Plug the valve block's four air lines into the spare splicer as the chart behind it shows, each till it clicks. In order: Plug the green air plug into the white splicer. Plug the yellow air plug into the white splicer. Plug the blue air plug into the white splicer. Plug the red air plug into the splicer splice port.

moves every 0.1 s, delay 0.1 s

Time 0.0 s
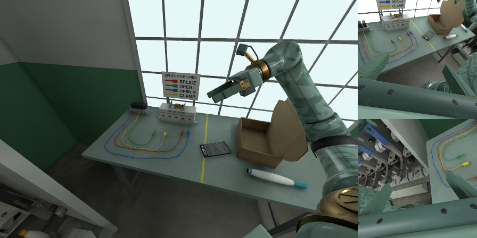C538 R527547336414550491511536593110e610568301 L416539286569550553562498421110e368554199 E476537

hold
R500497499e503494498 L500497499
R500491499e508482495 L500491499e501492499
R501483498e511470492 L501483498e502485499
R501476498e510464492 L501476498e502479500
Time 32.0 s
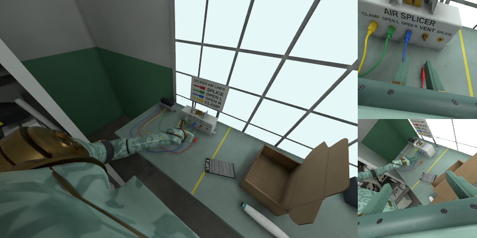C544 R615545265451550572587536535110e622555167 L523644364550559563579500439030e427603306 E537543

L500506478e497507488
L500503489
hold
hold
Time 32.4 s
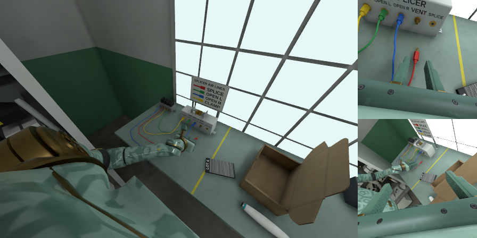C544 R615545265451550572587536535110e622555167 L522646356550559563579500439030e426605302 E537543

hold
L505507507
L510514514
L513521518
L514523518500501500500
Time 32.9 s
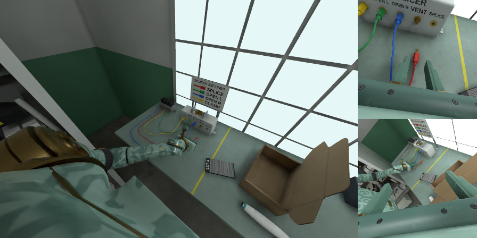C544 R615545265451550572587536535110e622555167 L525650360550559564579500439030e431606304 E537543

L510520514
L506514508
L502507503
L501502500
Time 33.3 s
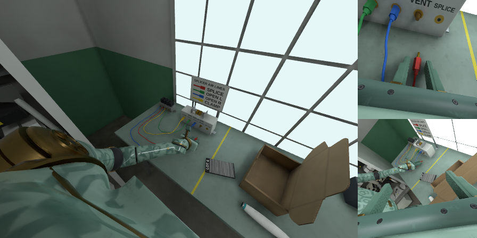C544 R615545265451550572587536535110e622555167 L529658365550559563578500438030e436606305 E537543

hold
L500500500500500500470
hold
L499500500
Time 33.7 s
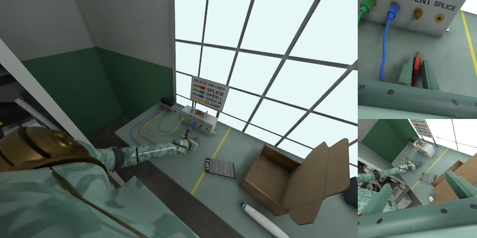C544 R615545265451550572587536535110e622555167 L530658366550559563578500438014e437607305 E537543

hold
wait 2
L502487502
L508475504
L521472506500499500500
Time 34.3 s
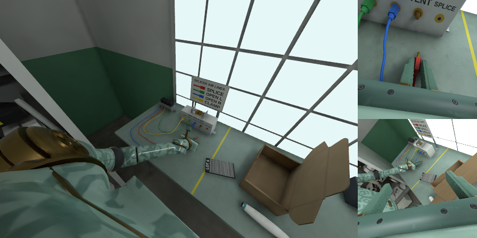C544 R615545265451550572587536535110e622555167 L530654366550559563578500438014e437605307 E537543

L532478507
L530487511500499500500
L520496513
L509499509
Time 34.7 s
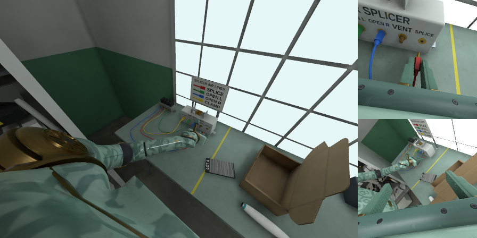C544 R615545265451550572587536535110e621555167 L541647370549559564579500439014e448605311 E537543

hold
hold
hold
L503500504
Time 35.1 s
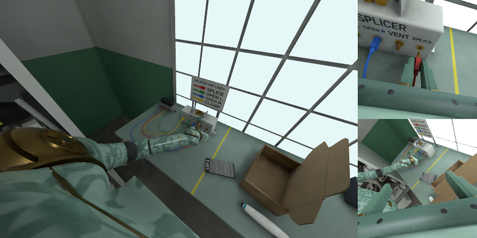C544 R615545265451550572587536535110e622555167 L543647372549559564579500439014e449604311 E537543

L506501508
L507500509
L506499509
L506499509
